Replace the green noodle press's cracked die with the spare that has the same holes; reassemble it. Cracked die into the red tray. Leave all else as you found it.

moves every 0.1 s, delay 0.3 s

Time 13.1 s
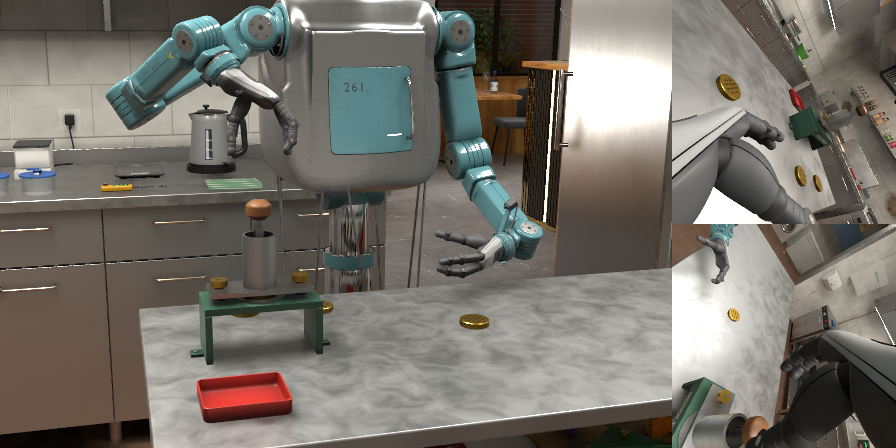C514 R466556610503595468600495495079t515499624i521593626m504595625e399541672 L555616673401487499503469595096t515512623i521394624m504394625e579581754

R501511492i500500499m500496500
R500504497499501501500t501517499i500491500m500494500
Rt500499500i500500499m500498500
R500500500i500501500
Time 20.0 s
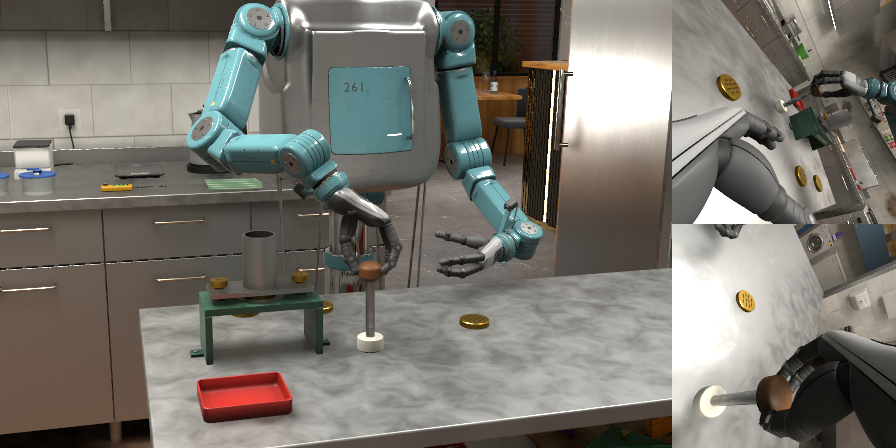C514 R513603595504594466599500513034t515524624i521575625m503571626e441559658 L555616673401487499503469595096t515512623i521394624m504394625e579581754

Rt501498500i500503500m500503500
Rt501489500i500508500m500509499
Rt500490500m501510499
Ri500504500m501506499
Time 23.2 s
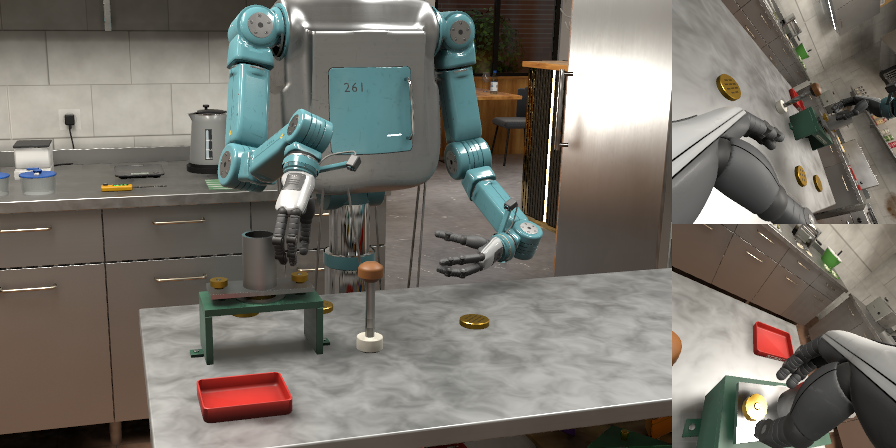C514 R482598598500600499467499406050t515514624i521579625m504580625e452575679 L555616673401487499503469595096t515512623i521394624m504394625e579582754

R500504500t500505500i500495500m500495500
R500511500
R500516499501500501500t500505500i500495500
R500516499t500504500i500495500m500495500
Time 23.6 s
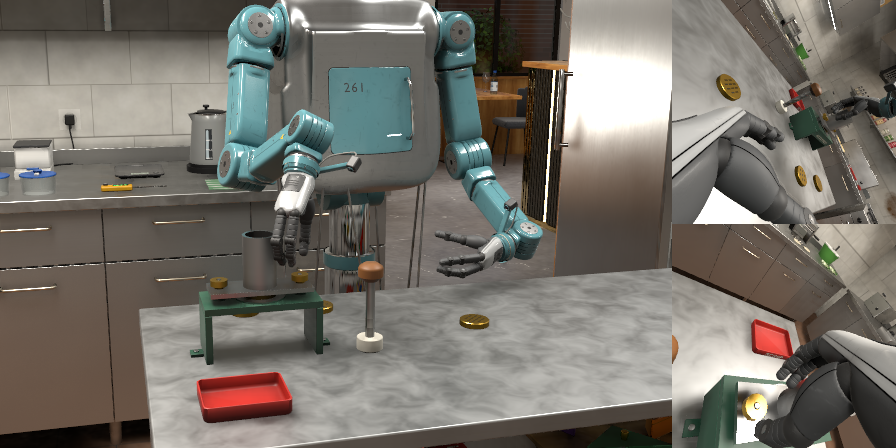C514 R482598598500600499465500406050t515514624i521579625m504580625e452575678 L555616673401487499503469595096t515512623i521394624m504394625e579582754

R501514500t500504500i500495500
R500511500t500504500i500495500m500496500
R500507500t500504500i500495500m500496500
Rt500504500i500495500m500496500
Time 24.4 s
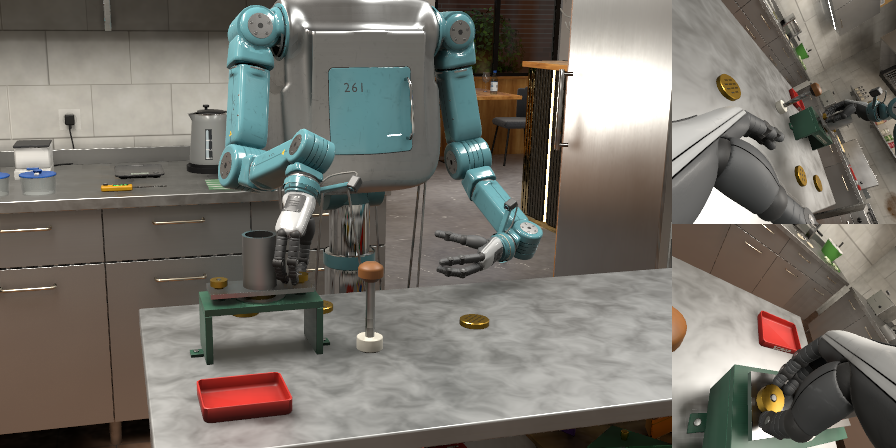C514 R482607598500600500465500406029t515523624i521566626m504569625e452576681 L555616673401487499503469595096t515512623i521394624m504394625e579582754

Ri500500499m500496500
Ri500501499m500496500
R500500501500489500500m500496500
R500500500500470500500m500496500
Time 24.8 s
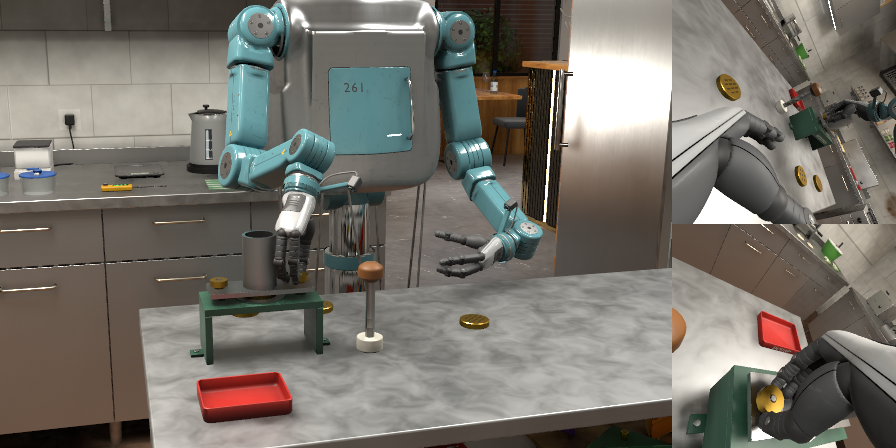C514 R482607597500600500465500406026t515522624i521562626m504564625e452576680 L555616673401487499503469595096t515512623i521394624m504394625e579582754

R500500500500455500500m500495500
R499500500500450499500m500495500
R500500500500449499500i499500500m500495500
R501500501500448499500i500499500m500495500
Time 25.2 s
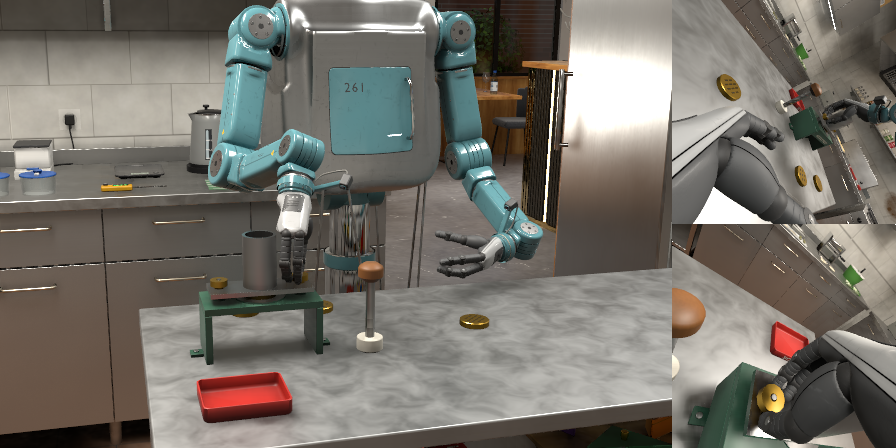C514 R482607598499600500493500400024t515522624i521564625m504559625e446576681 L555616673401487499503469595096t515512623i521394624m504394625e579582754

R501500502501448499500m500495500
R500500502501449499500t501515497i500490497m500496498
R500500502501460499500t503529491i499479493m501492495
R500500502500479499500t504538485i499471489m501489493
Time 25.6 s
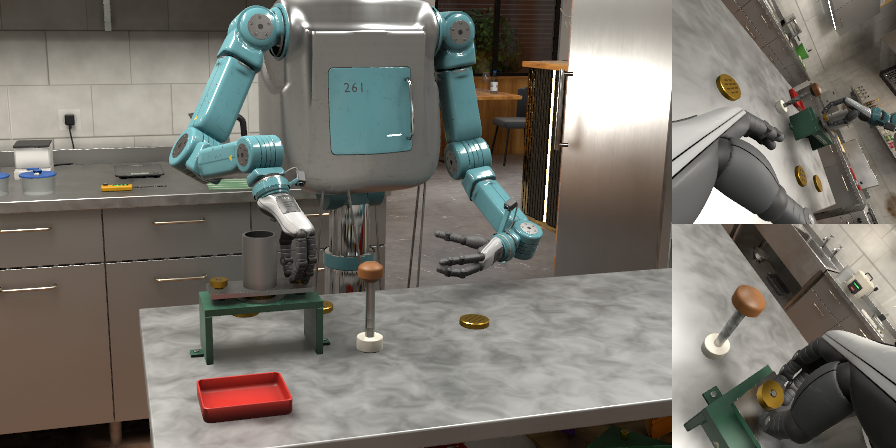C514 R482607597499600499562500422024t515522624i521568626m504554626e428569676 L555616673401487499503469595096t515512623i521394624m504394625e579582754

Rt503530487i499472489
R500499504t503531486i499470488m500490495
Ri497469488
Rt505531486m501493496
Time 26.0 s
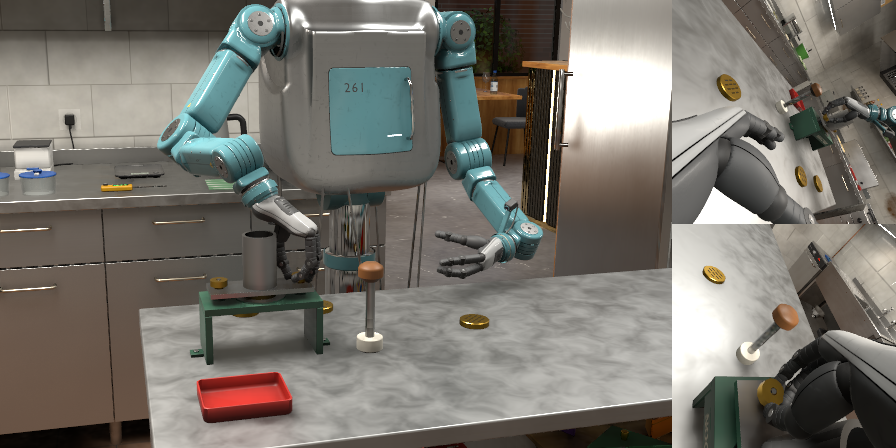C514 R482607597500600499590499457011t515532623i522568626m505550623e425561667 L555617673401487499503469595096t515512623i521394624m504394625e579582754

Rt501516494i504482495m501498499
R501500502501498501500t499499500i499499499m500503501
R501500503501496501500t499498500i499500499m500504501
R501500503501496500500t499498500i499501499m500504501
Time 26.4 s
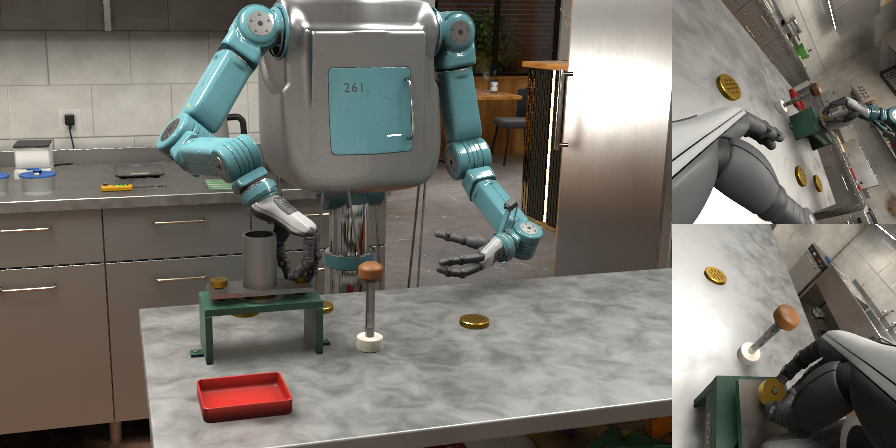C514 R482607597500600499590499457009t516533623i519569626m503545622e424561668 L555616673401487499503469595096t515512623i521394624m504394625e579582754

R501500503501496500500t500497500m500505501
R502500503501496500500t500497500i499501500m500505501
R502500503501506500500t499489501i500506500m500517502
R502500503501523500500t498480501i501512499m499531502
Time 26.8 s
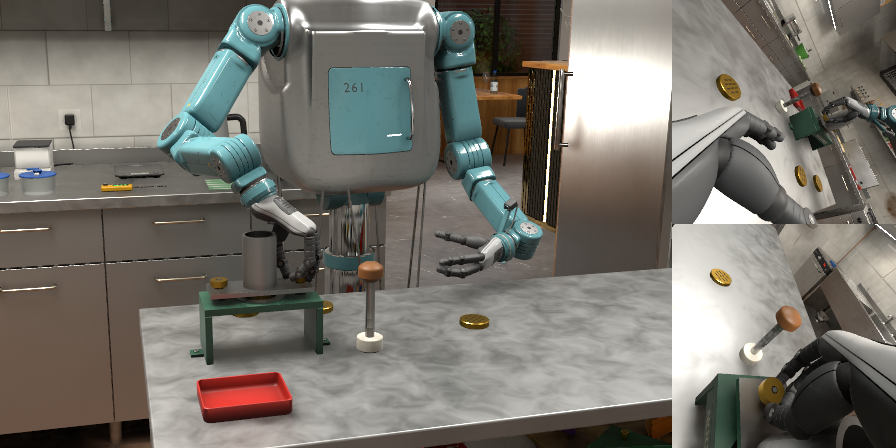C514 R482607597500600499592500461014t515531623i519572626m504548622e425560667 L555616673401487499503469595096t515512623i521394624m504394625e579582754

R504500503499530500500t499481501i502510499m500531501
R507499502495524501500t500492501i502503500m501528499
R505499499492516502500t500501500i501497500m501507500
R499499495492513502500t500504500i501494500m500497501
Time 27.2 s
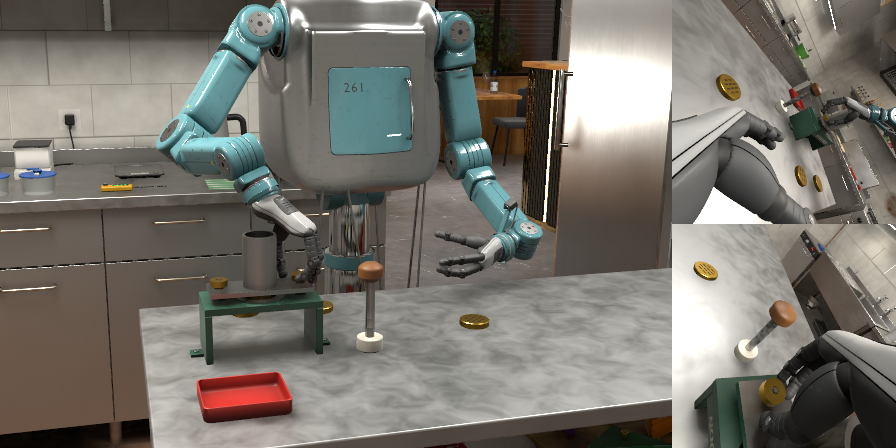C514 R482607598499600500583501445041t515519624i519580625m503569624e424561668 L555616673401487499503469595096t515512623i521394624m504394625e579582754

R496499490492512503500t500503500m500492502
R495499486492512503500m500494501
R498499484494509502500
R503500484
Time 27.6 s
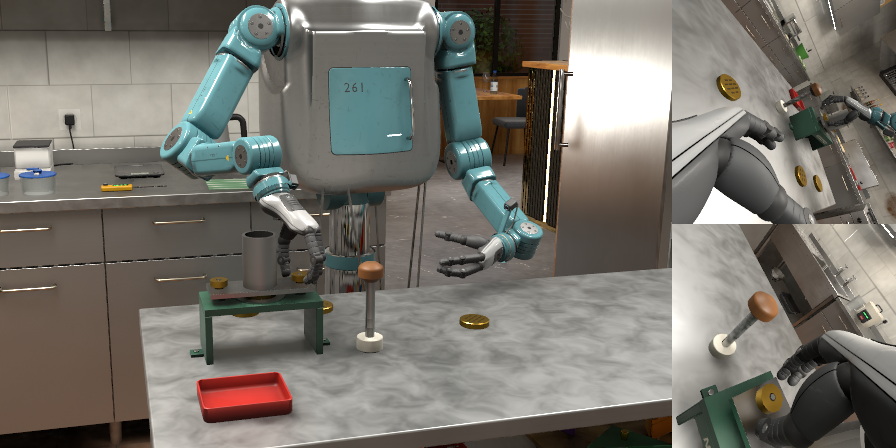C514 R483607597496600492569497428051t515515624i521580625m504583624e424566674 L555616673401487499503469595096t515512623i521394624m504394625e579582754

R510500485499501501500
R517500488
R520499495
R520500505
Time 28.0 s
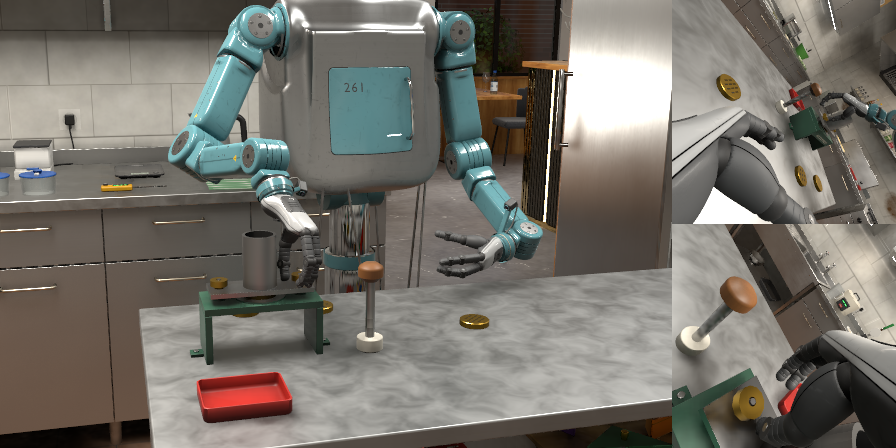C514 R482606590492598485559492420046t515516624i521577625m504577625e428567674 L555616673401487499503469595096t515512623i521394624m504394625e579582754

R514500514
R507501522t504498500
R496501523t505494501
R485502519t505489502
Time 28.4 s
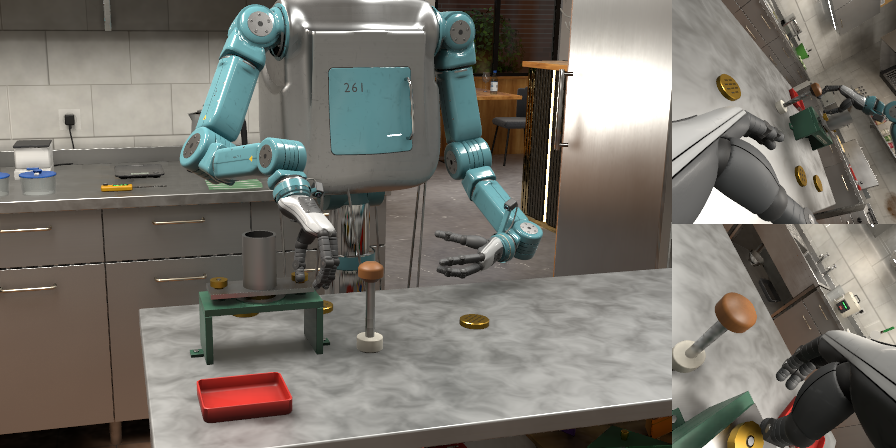C514 R490606588491598484559492420043t511519624i521577625m504577625e435568671 L555617673401487499503469595096t515512623i521394624m504394625e579582754

R478504509t503484502
R474505498t500478503
R476506488t494474503
R482507480t487472503
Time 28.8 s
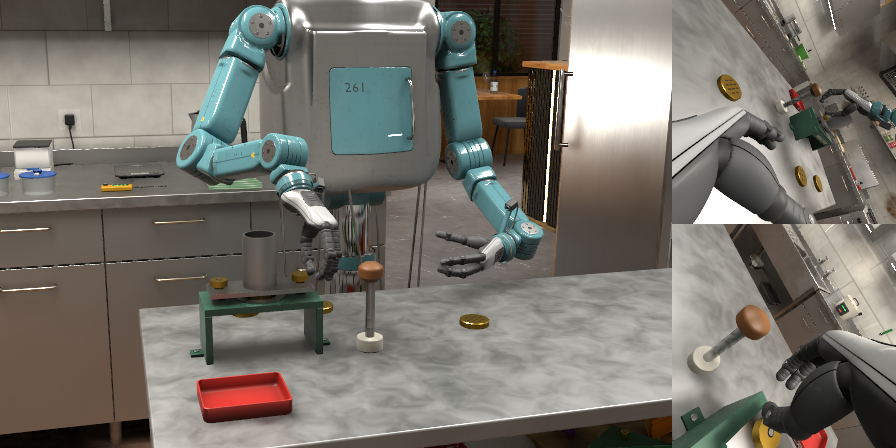C514 R490605595492598483560491420030t520532622i521577625m504577625e432569675 L555617673401487499503469595096t515512623i521394624m504394625e579582754

R492508477t482476502
R504510481t478490500
R515510493t484496499
R517509504t485504500
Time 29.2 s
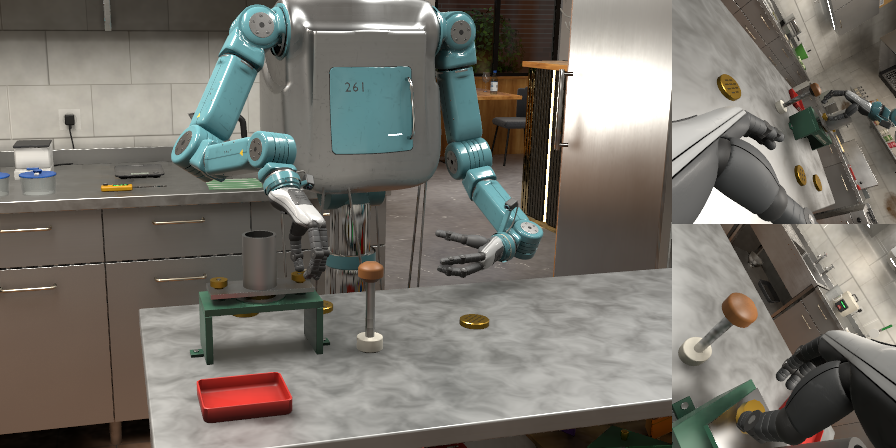C514 R485603591492598484559492419054t528508624i521577625m504577625e429568674 L555616674401487499503469595096t515512623i521394624m504394625e579582754

R512507512t491510500
R506505518t499514501
R497504520t507515501
R488503517t513514502
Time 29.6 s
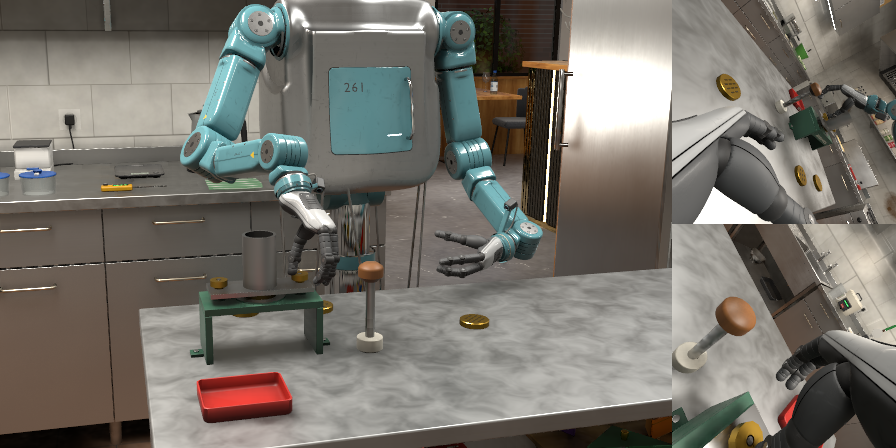C514 R489604588490598485559494419063t507499623i521577625m504577625e435567670 L555616673401487499503469595096t515512623i521394624m504394625e579582754

R483503509t516511502
R481503498t516507501
R485504488t514502501
R491506481t510500501
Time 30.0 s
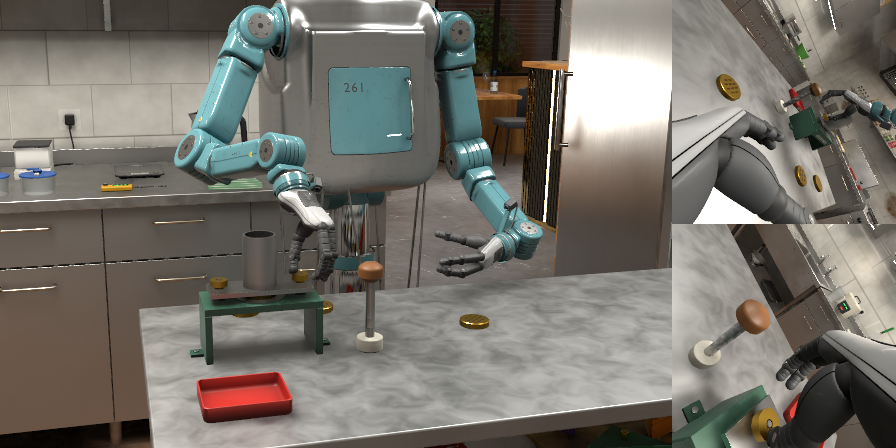C514 R488605595491598484560492420045t503517623i521577625m504577625e431569675 L555616673401487499503469595096t515512623i521394624m504394625e579582754

R497506482t505499501
R499507490
Rt501499500
Rt500498500
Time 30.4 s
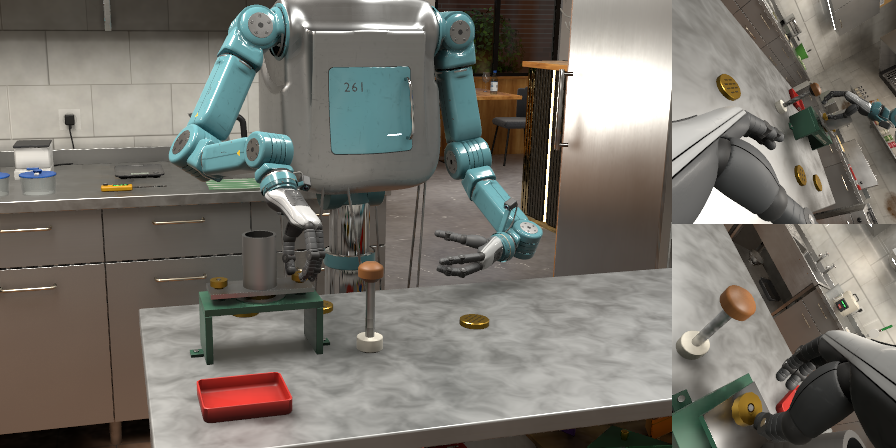C514 R483604590491598484559493420043t520519624i521577625m504577625e429567673 L555616673401487499503469595096t515512623i521394624m504394625e579582754

Rt499498500
R500501499t498496500
R500501496t498496500
R498501501t498496500
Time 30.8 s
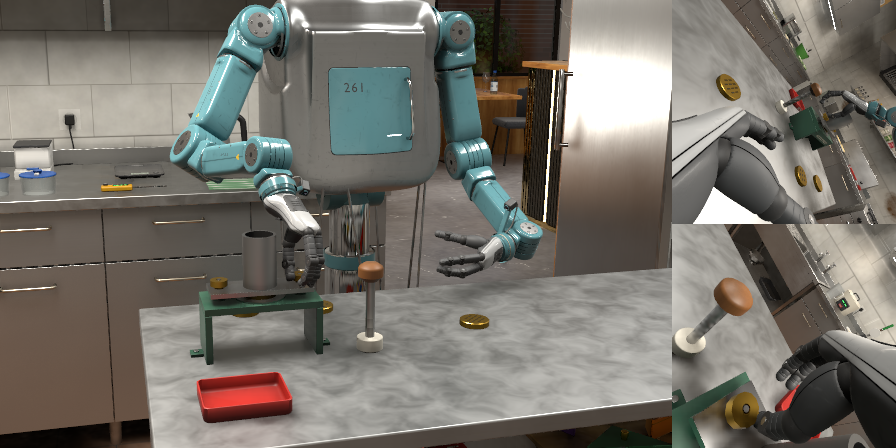C514 R483605589491598484559493420042t519520624i521577625m504577625e430567672 L555616673401487499503469595096t515512623i521394624m504394625e579582754

R495500514t498499500
R496500523t498500500
R503500524
R507500518
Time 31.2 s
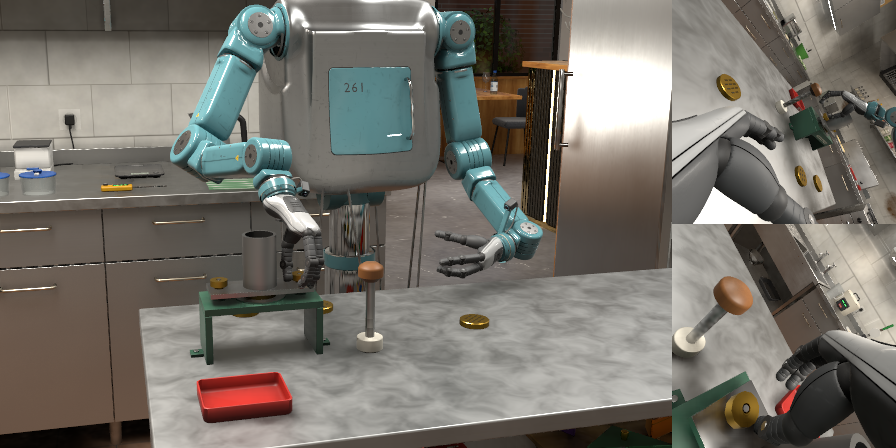C514 R483606589491598484559493420046t517516624i521577625m504577625e430567672 L555616673401487499503469595096t515512623i521394624m504394625e579582754

hold
hold
hold
hold
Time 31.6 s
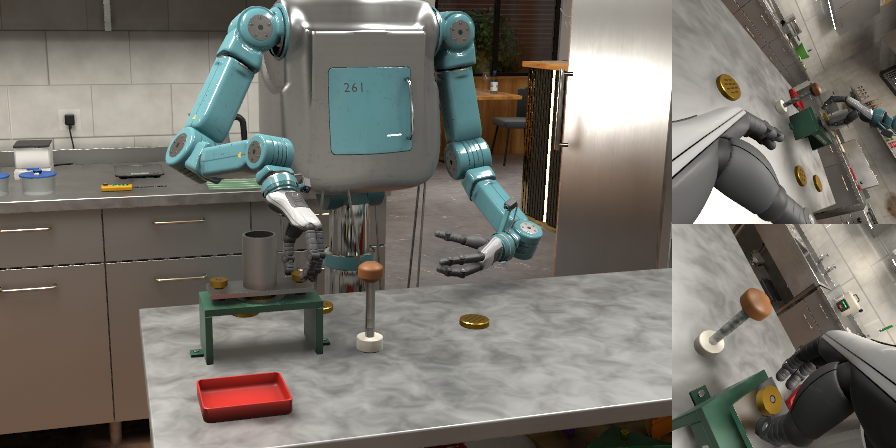C514 R484606598491598484559492420046t515516624i521577625m504577625e426569678 L555616673401487499503469595096t515512623i521394624m504394625e579582754

R501491502t500498500i500502500m500502500
R502482503500503499500
R501484502501511498500
R500493500502520497500e520511506
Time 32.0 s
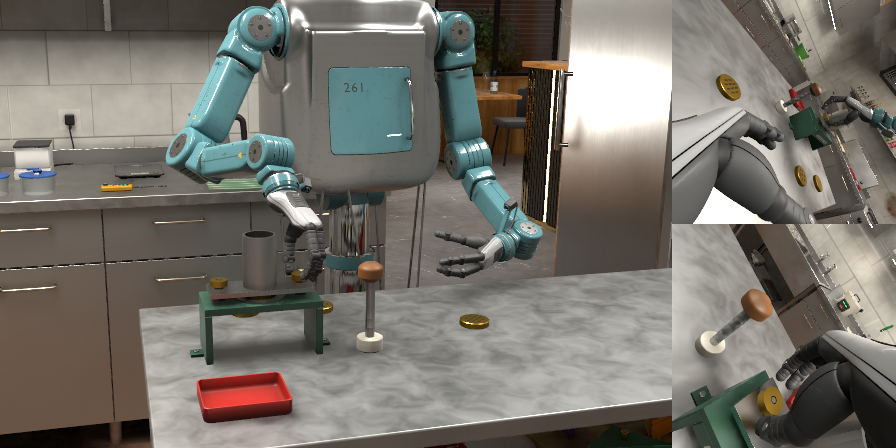C514 R484606598491598484559493420046t515516624i521577625m504577625e426569678 L555616673401487499503469595096t515512623i521394624m504394625e579582754

R500497499502526495500
R499497499503529495500
R498497499503530495500
R498497499503530496500
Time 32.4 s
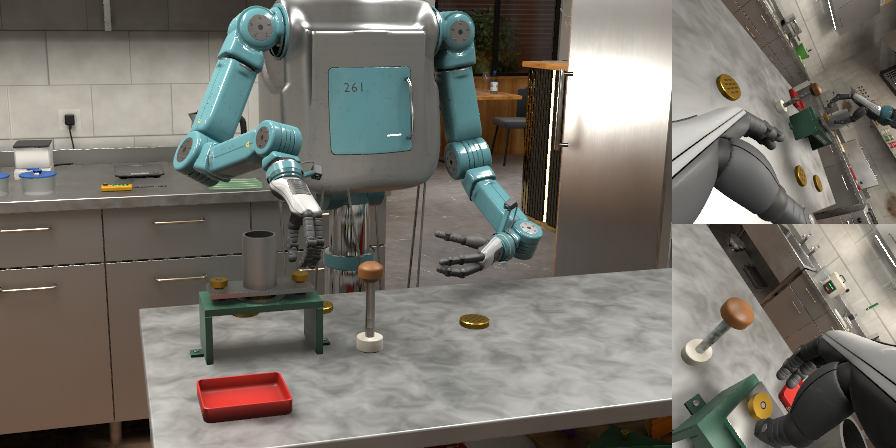C514 R484600598492599487546492412049t515515624i521579625m504579625e430571679 L555616673401487499503469595096t515512623i521394624m504394625e579582754

R498497499504530496500
R499497498504530496500
R499498499503525497500
R499499499502518498500e512497493
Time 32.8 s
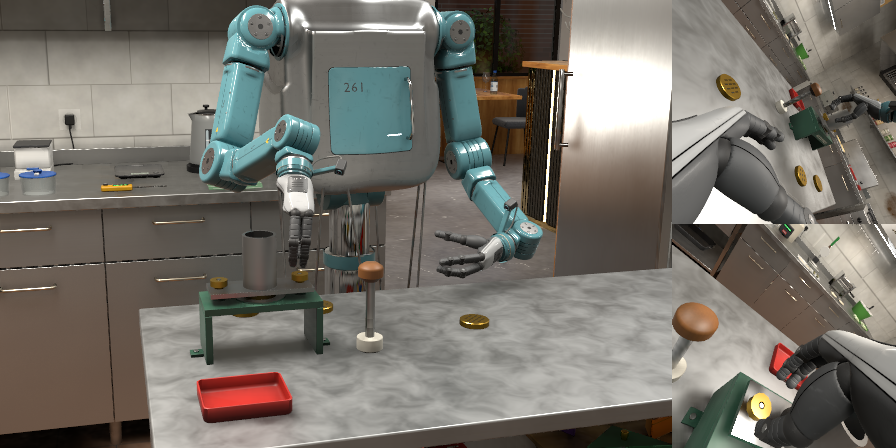C514 R483599598496600495499495400049t515515624i521579625m504579625e442575681 L555616673401487499503469595096t515512623i521394624m504394625e579581754

R499500500501510499500
hold
hold
hold
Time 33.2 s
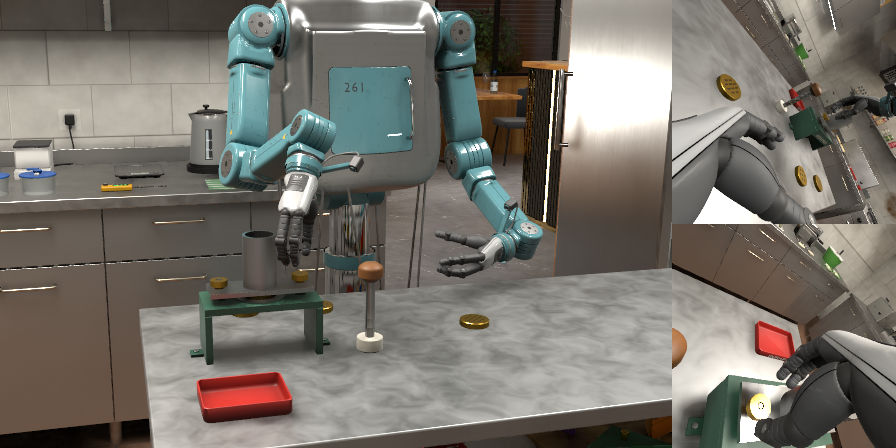C514 R483598598500600500466500406049t515515624i521579625m504579625e452575679 L555616673401487499503469595096t515512623i521394624m504394625e579581754

R500508500t500506500i500495500m500496500
R500516500
R500519500m500495500
R501516500t500504500i500496500m500496500
R500513500t500504500i500496500m500496500
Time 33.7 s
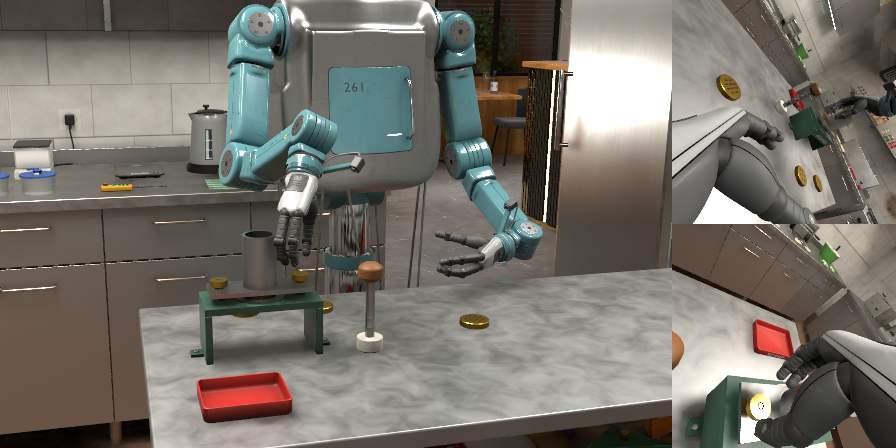C514 R483599598500600500465500406048t515515624i521578625m504579625e452575678 L555616673401487499503469595096t515512623i521394624m504394625e579581754

R500509500i500496500m500496500
R500505500t500504500i500496500m500496500
R500502500t500504500i500496500m500496500
Rt500504500i500496500m500496500
